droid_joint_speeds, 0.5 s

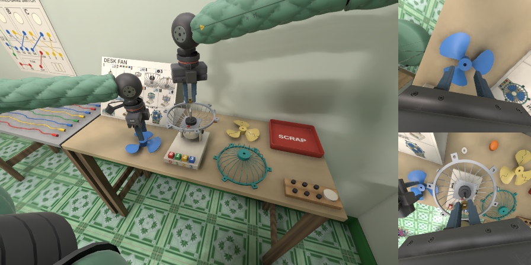R joints 121 2 -107 97 -60 73 51, 617 255 219, 0 0 -100, 57 -82 0, 16. L joints 119 83 -123 132 90 -85 -19, 534 442 62, 0 0 -100, 91 41 0, 46. Torso joints 521. Camera 139 37 509, 71 27 -65, 36 -93 0

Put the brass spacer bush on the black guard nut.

[-0.01, -0.01, -0.04, 0.02, -0.01, -0.05, 0.01, 1.00, 0.00, 0.00, 0.00, 0.00, 0.00, 0.00, 0.00, 0.58, 0.000]
